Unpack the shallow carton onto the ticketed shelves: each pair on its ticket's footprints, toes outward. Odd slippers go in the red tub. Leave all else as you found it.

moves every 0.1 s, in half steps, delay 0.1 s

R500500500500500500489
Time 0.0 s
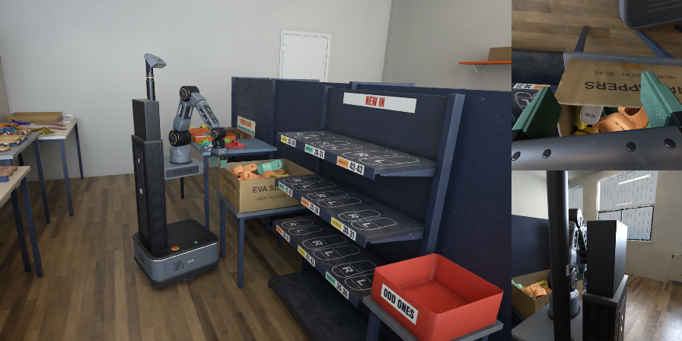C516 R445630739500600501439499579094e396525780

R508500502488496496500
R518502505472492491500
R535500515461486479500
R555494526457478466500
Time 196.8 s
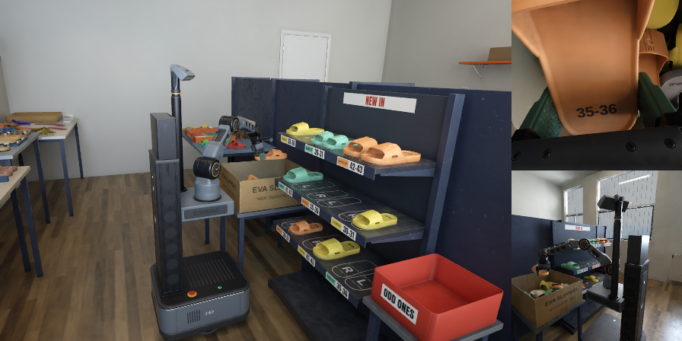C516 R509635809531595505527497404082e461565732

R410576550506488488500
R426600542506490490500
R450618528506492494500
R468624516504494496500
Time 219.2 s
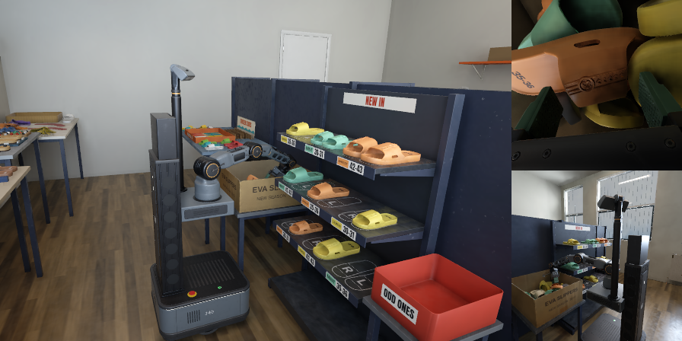C516 R528671780441581504581559504090e497602727

R484522502
R486518500498498502460
R488516498498498506460
R492512498500500506460
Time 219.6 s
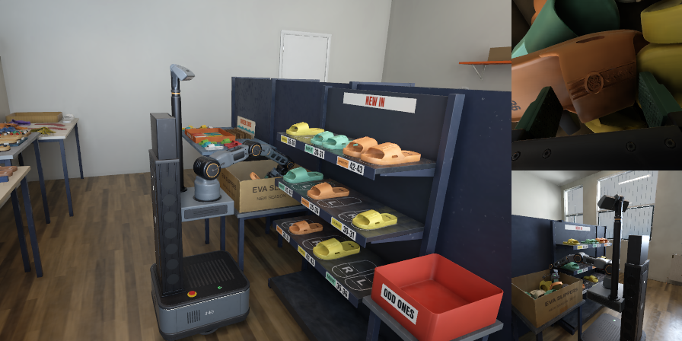C516 R526674781443582504582557505090e496600728

R496504498500500504460
R498500500500500502460
R500500500500500500460
R500500498500500500460
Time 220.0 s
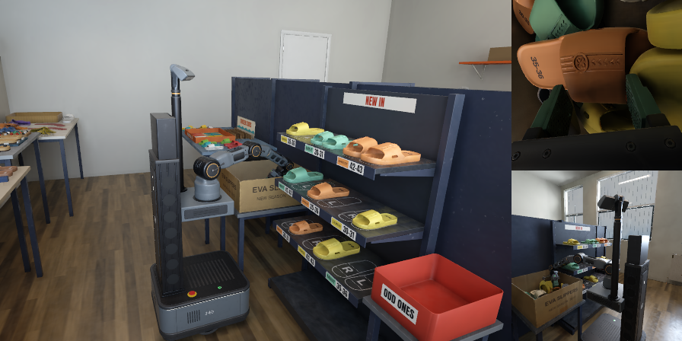C516 R525675781441581503581559505060e496601728

R500498500500500500460
R502498500500500500460
hold
hold
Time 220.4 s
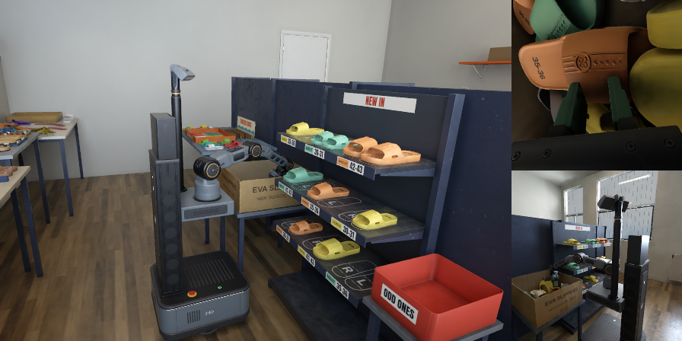C516 R525675781441581503581559505024e496601728

hold
hold
hold
R500496500
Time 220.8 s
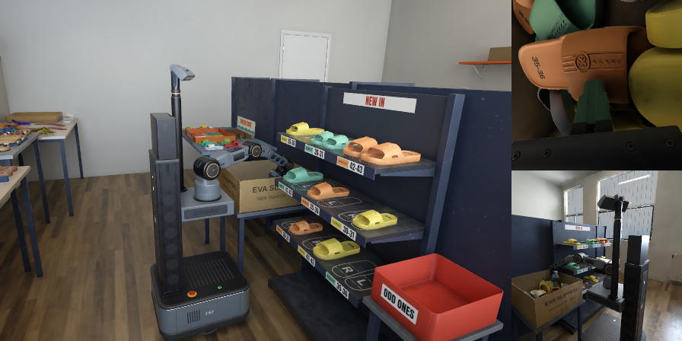C516 R525675781441581503581559505000e496601728

R498478502
R498456504
R498438504
R500434504
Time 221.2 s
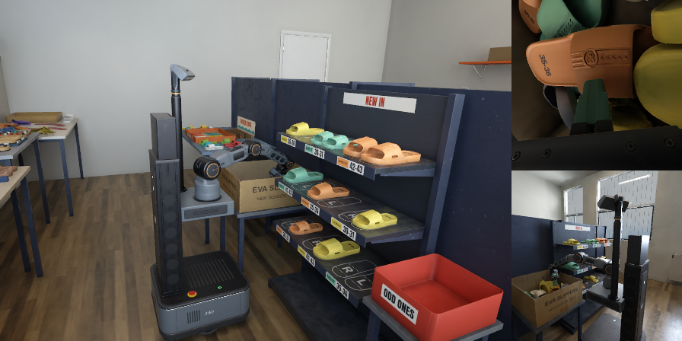C516 R525670781441581504581559505000e495598728

R500458502
hold
R500500500
hold
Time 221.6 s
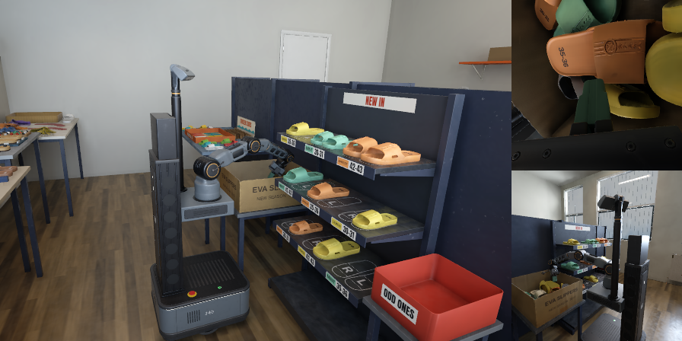C516 R525662781441581503581559505000e494594727

R500496500
R500472502
R498442504
R496412508502496500500
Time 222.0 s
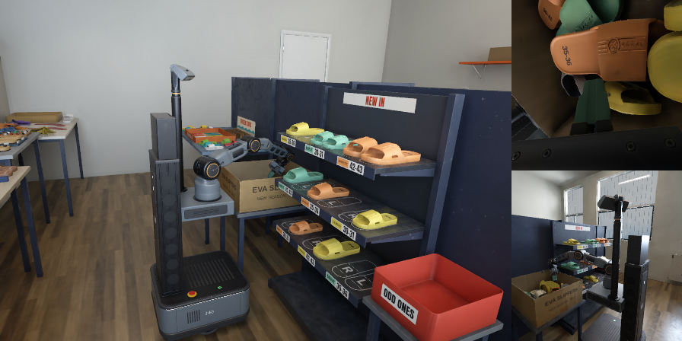C516 R525657782441581503581559505000e494593727

R494396512506488498500
R486390514514474494500
R474398514520458492540
R468432516528442488540
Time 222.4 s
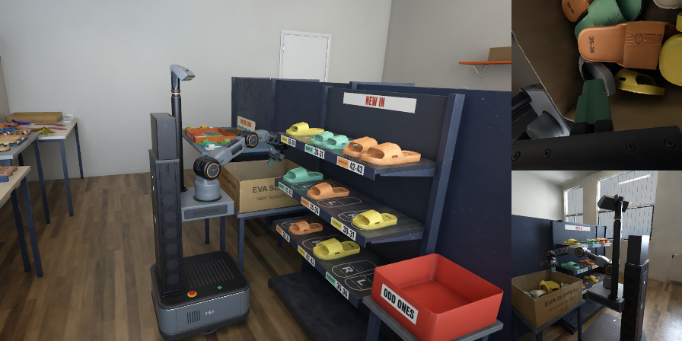C516 R523635784443582501581555520000e490585726

R464470520532432486540
R464498520532428486540
R464510520532426488540
R464514520530426488540
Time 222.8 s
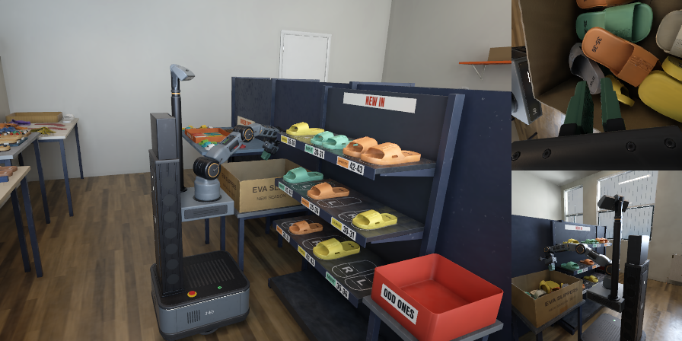C516 R515630788453588495562537569018e483577728

R464516522528426488540
R466516522528424490540
R468516524528422490540
R470516526526422490535
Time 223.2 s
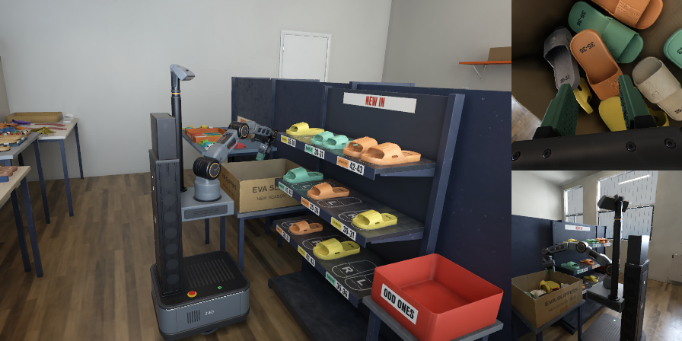C516 R507633793464593491516515598054e476573730

R472514526526424492500
R474514526524424492500
R474514528524422492500
R474514532522420492500
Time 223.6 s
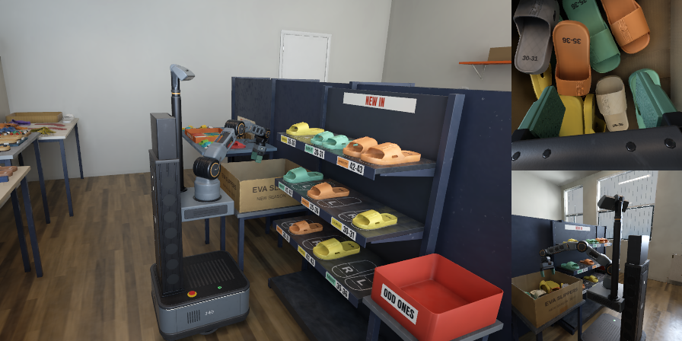C516 R501637799476597492460497592084e471570732

R476512532520422492500
R474510532518422494500
R474508532516420496500
R474506532514420498500
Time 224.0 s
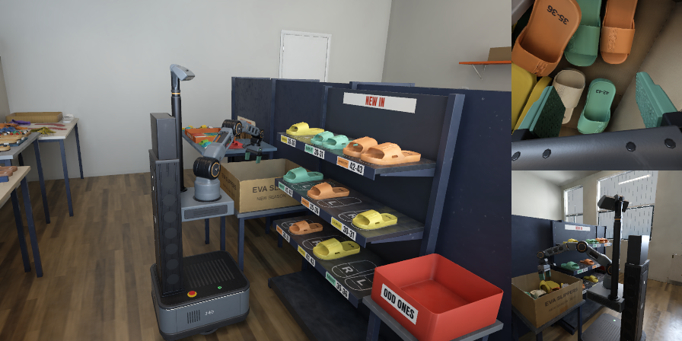C516 R496639806484599495415489552084e467570734

R474506530512420500500
R474508528510420502500
R474512526506420504500
R476530522502420508500
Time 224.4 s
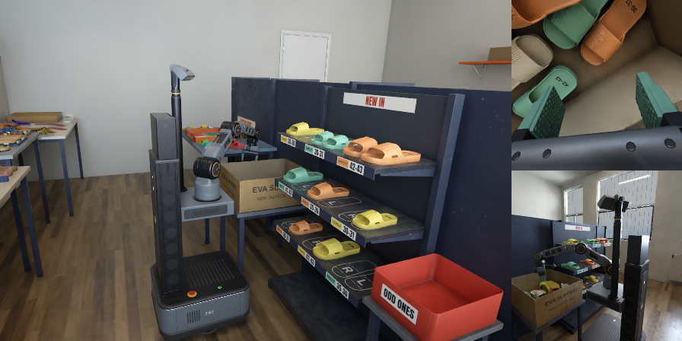C516 R490641812487599495401486494084e464574738

R476552520502424510500
R478586518502440510500
R480610512500456506500
R482618506500474504500
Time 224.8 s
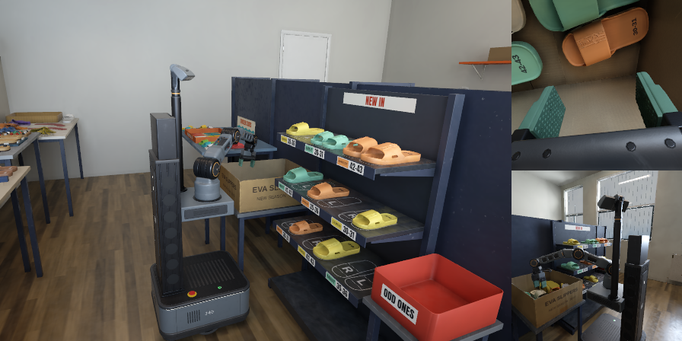C516 R485655816484598489418480447084e463584744

R484606500500486502500
R488584496
R490562496
R494534496502500500500
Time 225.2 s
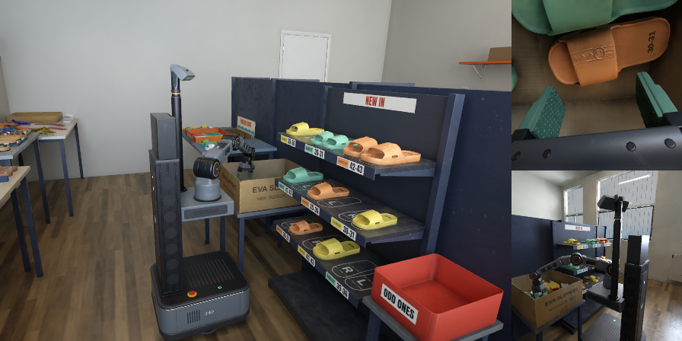C516 R482676816484598487423479439084e463595749

hold
hold
hold
R500518496498500502500
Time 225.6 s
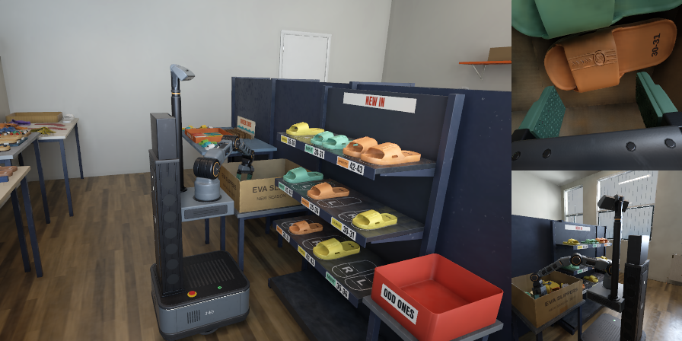C516 R481679816484598488424480439084e463596749

R500538492
R498544492
R496538492498500500500
R496530496
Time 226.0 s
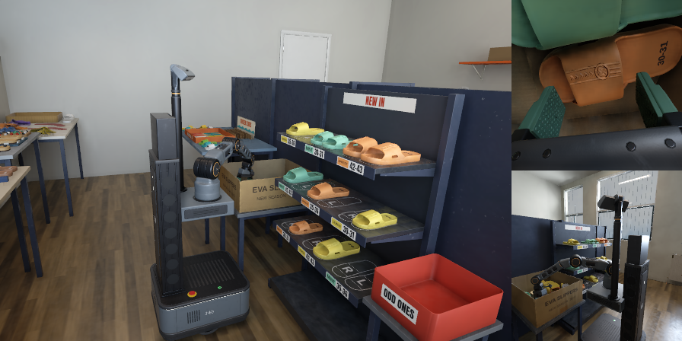C516 R481686815483598486424478439084e464599750

R496526496
R496514498
hold
hold
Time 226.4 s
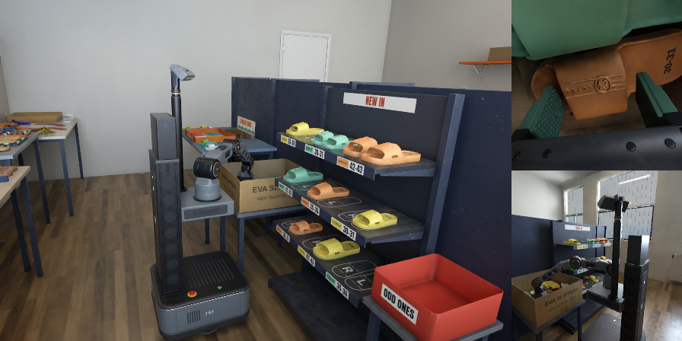C516 R480691814483598486424478439084e464602751

R500500500500500500460
R500500500500500500460
R500500500500500500460
hold
R500500500500500500460
R500500498500500500460
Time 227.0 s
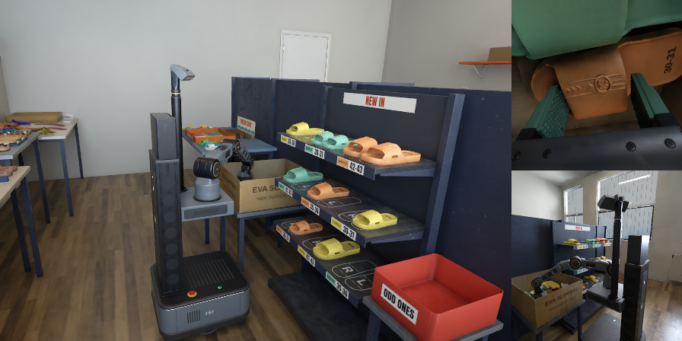C516 R480691814483598486424478439069e463602751

R500500498500500500490
R500500500500500500490
R502496500500500500490
R504476500
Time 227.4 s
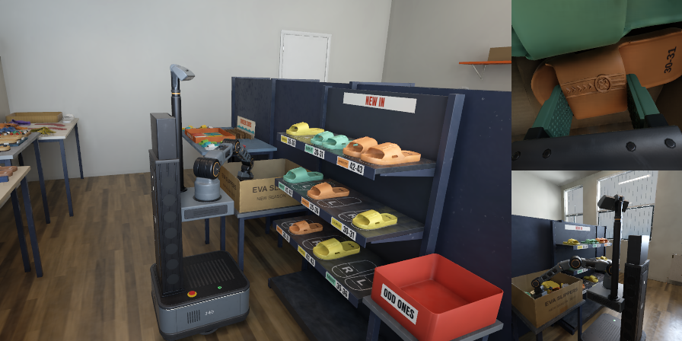C516 R480691814483598486424478439062e463602751

R506454500
R506436500
R506436498
R504458498
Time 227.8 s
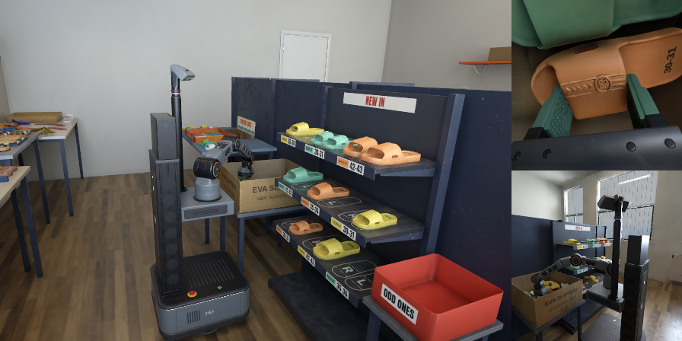C516 R481680814483598486424478439062e463597749

R502486498
hold
hold
R504468500
R508438500
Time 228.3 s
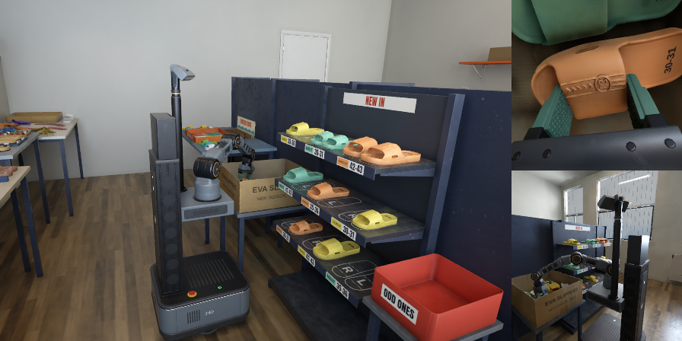C516 R482677814483598486424478439062e463593748

R510418500
R510414500500498500500
R510404500
R510398500
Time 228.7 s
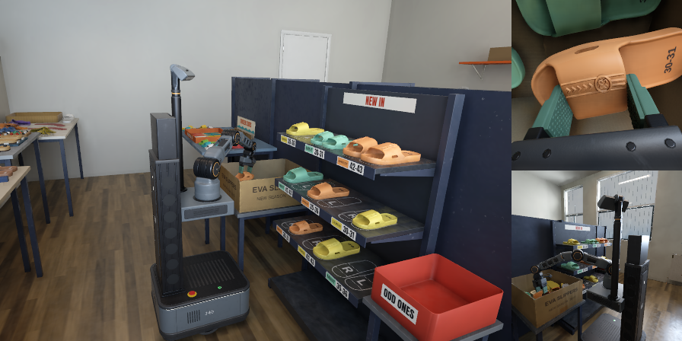C516 R484661814483598486424478439062e463586746

R510394496
R510396494
R508410492
R506432494
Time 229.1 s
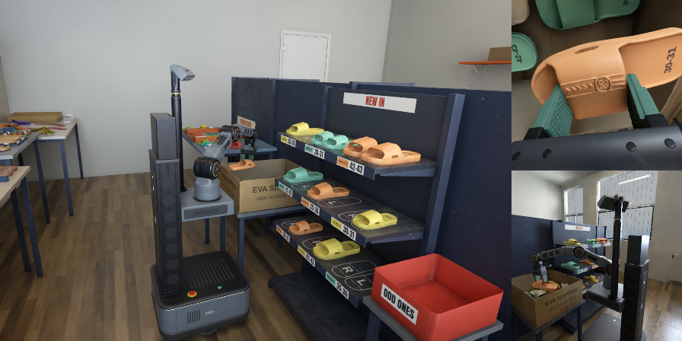C516 R486639813483598486424478438062e463579742

R504462496
hold
R500500500
hold
